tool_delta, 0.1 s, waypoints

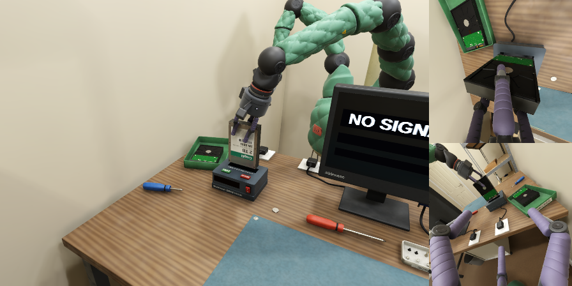R 197 352 1191, -44 19 -88, -89 0 45, 102. L 83 349 786, -29 94 18, 96 29 0, 39. Camera 541, -1 44 90, 100 1 0

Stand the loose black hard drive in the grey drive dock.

R500500500500500500500 L498505511500500499491
